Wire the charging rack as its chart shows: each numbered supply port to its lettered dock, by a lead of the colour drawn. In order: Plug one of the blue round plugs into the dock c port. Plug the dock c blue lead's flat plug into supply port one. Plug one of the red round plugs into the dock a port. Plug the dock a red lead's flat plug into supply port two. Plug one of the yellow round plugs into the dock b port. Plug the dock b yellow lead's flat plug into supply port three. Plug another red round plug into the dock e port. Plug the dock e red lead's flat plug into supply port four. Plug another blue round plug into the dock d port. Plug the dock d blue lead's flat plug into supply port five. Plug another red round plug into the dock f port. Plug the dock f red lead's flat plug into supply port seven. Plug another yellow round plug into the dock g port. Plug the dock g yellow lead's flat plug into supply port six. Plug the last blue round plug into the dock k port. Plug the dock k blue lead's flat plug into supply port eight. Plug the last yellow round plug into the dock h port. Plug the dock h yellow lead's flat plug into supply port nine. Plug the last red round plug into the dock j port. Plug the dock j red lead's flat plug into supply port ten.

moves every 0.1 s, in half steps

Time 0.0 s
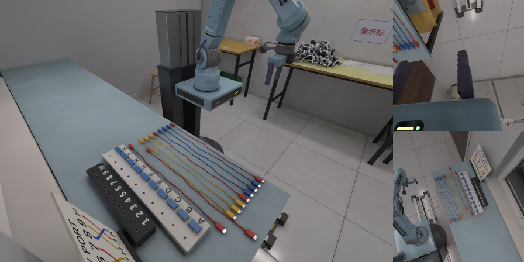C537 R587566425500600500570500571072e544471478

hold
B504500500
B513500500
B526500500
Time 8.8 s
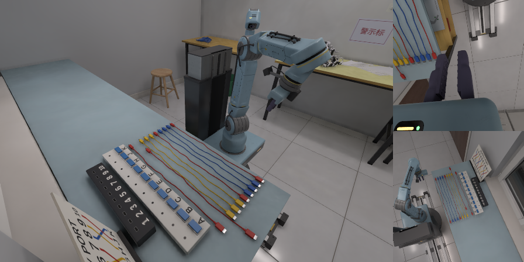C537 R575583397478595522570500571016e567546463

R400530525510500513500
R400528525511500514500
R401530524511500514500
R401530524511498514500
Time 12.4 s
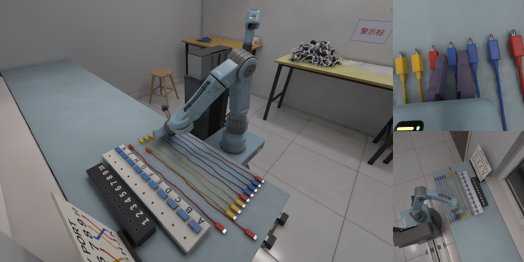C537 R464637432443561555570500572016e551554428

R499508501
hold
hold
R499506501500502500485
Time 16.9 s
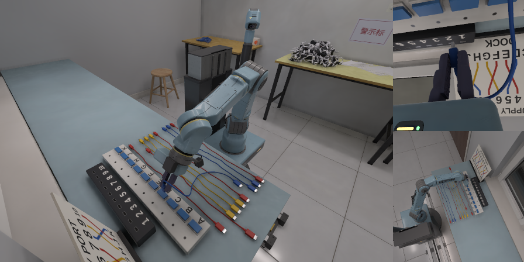C537 R486615329459581458575504434011e558560412

R498526456486512500500
R487538468493506499500
R483538478
R484528487
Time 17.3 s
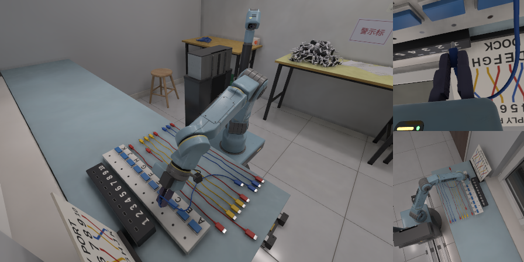C537 R483622322458580457572500430011e557565405

R493514493499500501500
hold
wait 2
R500500500
R500502500
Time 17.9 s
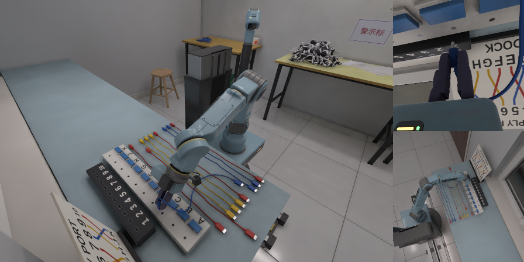C537 R482624321457579456572500430011e556566404

R504508499
R506514497
R506518497
R503520500
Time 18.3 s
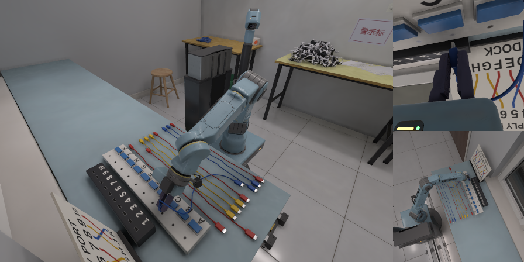C537 R483626321457579456572500430011e556567403

R500520500
R499520501
R499522501
R500526500
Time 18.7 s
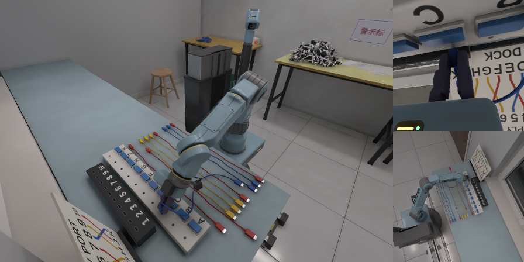C537 R483629321457578455572500431011e556567403

R500524500
hold
hold
R500506500503500497500
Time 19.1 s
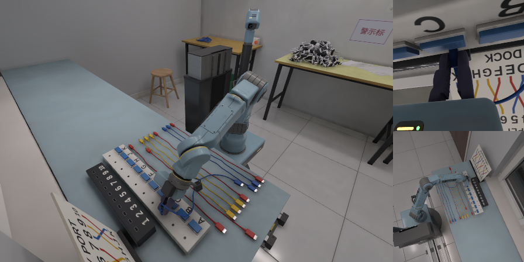C537 R483630321457578455572500430011e556567403

R500498500
R500496500
hold
hold
R500496500500500500510
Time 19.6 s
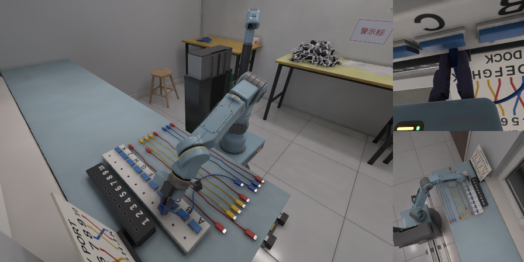C537 R483630321458579456572500430011e556567403

R500496500500500500508
hold
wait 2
R500502500
R503498503
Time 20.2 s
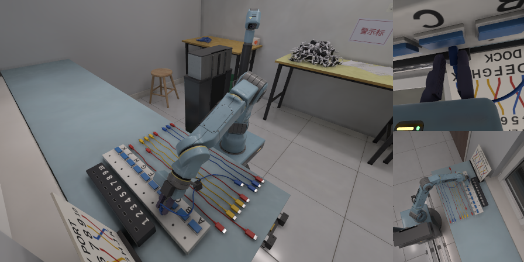C537 R483630321458579456572500430019e556567403

R510490507
R519472515
R526452525
R530444532500504494500
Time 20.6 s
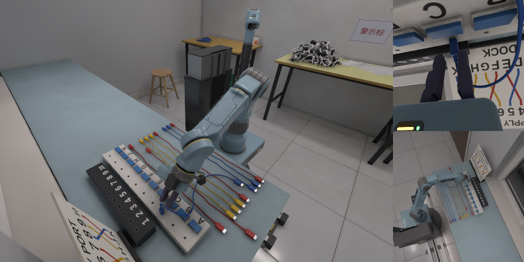C537 R487624324458579456572500430019e559564407

R530448529500508489500
R526460525501512482500
R523474522504518473500
R526486520504520467500
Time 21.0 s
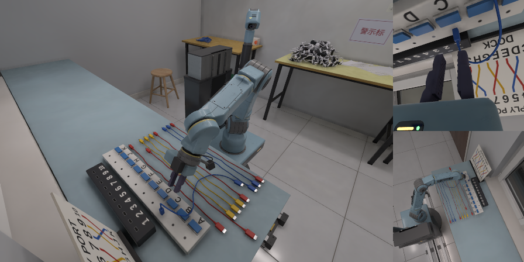C537 R493615331465585461564491424019e562560413

R528494520503520469500
R529500522503520469500
R531502522504520467500
R531502522504520467500
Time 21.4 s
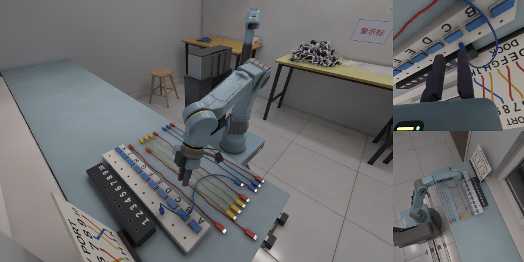C537 R500614335481592467548479415019e561559415

R534502522501522467500
R531504522501522467500
R531506522504520467500
R533510521504520467500
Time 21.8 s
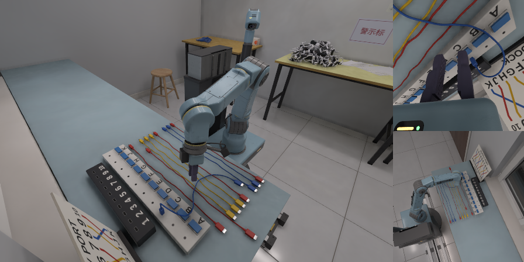C537 R507615340499595470527471408019e560558417

R531510519503520469500
R530510521504520467500
R530510521504520467500
R531512519503520469500
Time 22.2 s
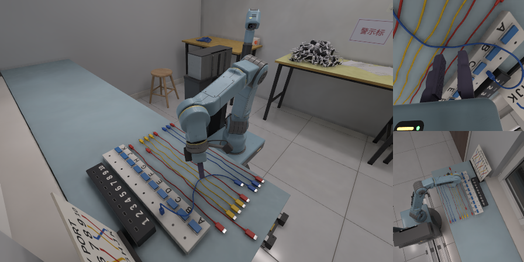C537 R514617345518594471505469405019e559557419

R531512519503520469500
R531510519502520466500
R530510521501520467500
R530510521503520469500
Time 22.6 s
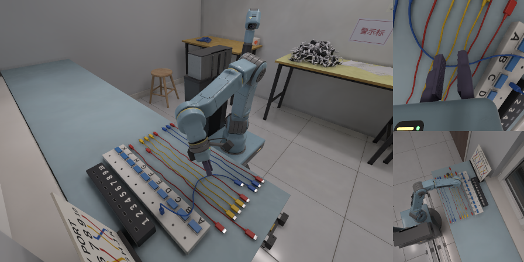C537 R521620349535588468483472406019e558556422

R530510521504520467500
R530510518504520467500
R530508518503520469500
R528508520503520469500
